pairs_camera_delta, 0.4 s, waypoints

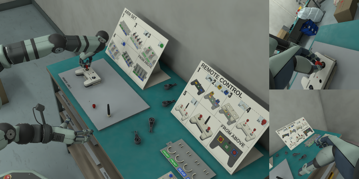R -199 132 1114, 42 -23 88, 85 43 -29, 81, tips 13 -10 103, 18 89 104, 3 90 105, -11 90 102. L -266 -135 1718, 0 76 65, 98 -14 16, 10, tips 12 -27 105, 21 -50 107, 5 -50 106, -8 -34 55. Base. Camera 1099, 0 -75 -66

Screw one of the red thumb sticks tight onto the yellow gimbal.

R: position x=+0 y=+0 z=+0 | L: position x=+0 y=+1 z=+0 rotation rx=+0.2 ry=+16.6 rz=+14.7 grip=-10 thumb thumb_x=+1 thumb_y=-6 thumb_z=-2 index index_x=-1 index_y=+6 index_z=-2 middle middle_x=+0 middle_y=+2 middle_z=-1 ring ring_x=+0 ring_y=+0 ring_z=-2 | base forward=+0 left=+0 turn_left=+0.0
